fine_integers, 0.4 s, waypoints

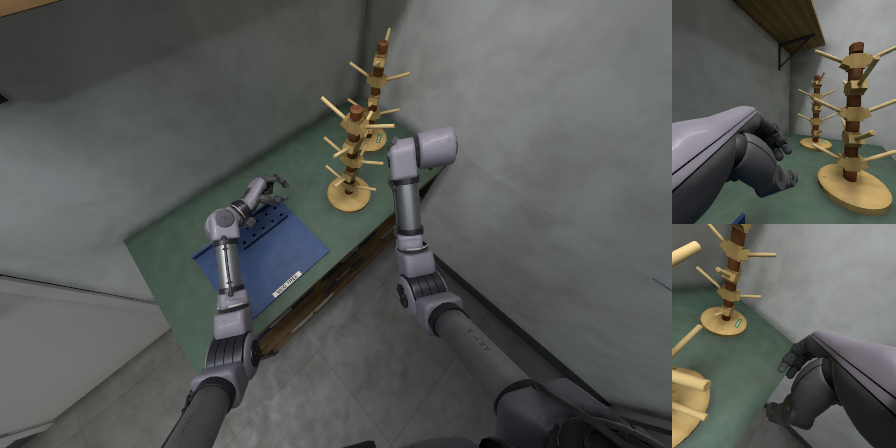R 614 -329 221, 10 9 -99, 70 -71 0, 44, tips 15 17 124, 23 76 125, 5 76 126, -11 40 66, -27 38 60. L 667 64 145, 21 -77 -61, -85 16 -50, 22, tips 15 -29 125, 22 -66 125, 5 -65 125, -11 -40 66, -27 -38 59. Base. Camera 221 -13 752, 43 -9 -90, -21 -98 0
61426,-32858,22073,-28550,-11736,-1998,4395,1509,1721,12408,2312,7602,12510,500,7630,12557,-1133,4036,6605,-2711,3796,5966,66657,6367,14517,14238,-21719,12201,2184,1465,-2863,12453,2212,-6555,12522,500,-6539,12530,-1131,-4004,6565,-2706,-3762,5906,0,0,0

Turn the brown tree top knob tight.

53153,-33119,8817,-27270,-14181,-1315,4391,1447,1714,12414,2343,7604,12508,500,7628,12482,-1139,4035,6614,-2739,3789,5975,66631,6344,14508,14251,-21720,12205,2197,1478,-2874,12454,2196,-6551,12523,500,-6580,12516,-1149,-4030,6557,-2709,-3761,5915,-4,8,3
